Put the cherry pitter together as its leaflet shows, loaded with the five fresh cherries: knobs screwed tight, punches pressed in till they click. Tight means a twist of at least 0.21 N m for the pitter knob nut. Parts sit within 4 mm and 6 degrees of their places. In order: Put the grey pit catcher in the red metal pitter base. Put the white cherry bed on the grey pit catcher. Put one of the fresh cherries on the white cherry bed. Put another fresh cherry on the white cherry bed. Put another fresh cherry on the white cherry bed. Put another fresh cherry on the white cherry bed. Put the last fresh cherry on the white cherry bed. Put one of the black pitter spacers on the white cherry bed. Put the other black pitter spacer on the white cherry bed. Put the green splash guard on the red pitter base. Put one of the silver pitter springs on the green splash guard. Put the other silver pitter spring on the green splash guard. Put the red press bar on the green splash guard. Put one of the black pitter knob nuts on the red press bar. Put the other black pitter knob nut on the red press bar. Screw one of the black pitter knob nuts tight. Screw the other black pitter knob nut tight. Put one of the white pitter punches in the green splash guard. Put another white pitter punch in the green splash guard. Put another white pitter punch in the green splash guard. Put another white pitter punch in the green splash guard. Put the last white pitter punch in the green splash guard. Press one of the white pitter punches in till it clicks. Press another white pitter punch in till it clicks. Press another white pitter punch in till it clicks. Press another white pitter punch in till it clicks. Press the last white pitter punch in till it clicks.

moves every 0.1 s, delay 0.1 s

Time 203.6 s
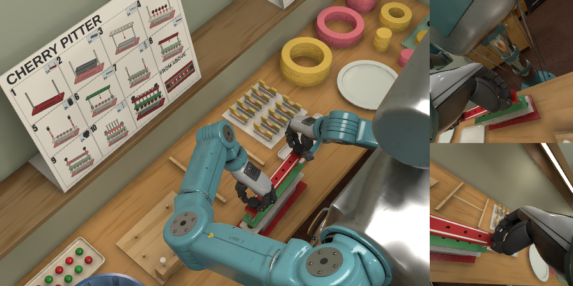C555 R559801462500600500450500586025t516526625i525565625m506566626e643771438 L528801421501600500407501537025t515475624i524434626m506435626e495738367

R500500500500479500500t500498500i500502500m500503500 L500500500500479501500t500503500i500498500m500498500
R500500500500467500500t500495500i500506500m500507500e525480537 L500500501500467501500t500505500i500494500m500493500
R500500500500455500500i499505500 L500500500500455500500t500503500m500492499
R500500500500447500500t500497500m500503500 L500500500500447500500m500495499
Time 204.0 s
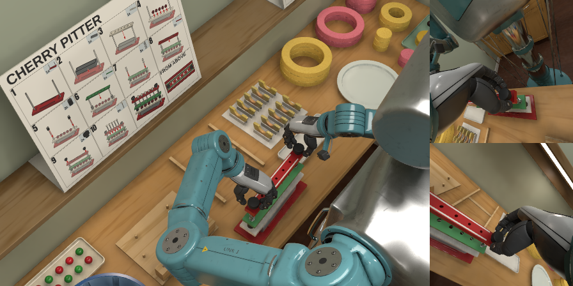C555 R559801462500600500423500563032t516523625i525569625m506570626e649766447 L528801422499600500400499502033t515478624i524430626m506430626e492739360

R500500499499443500500 L500500500501444500500
R500500499499443500500i500501500 L500500500501444499500m500501500
R500499501499445501500 L500500500501445499500e508520460
R500499502499447501500 L501500500501445499500
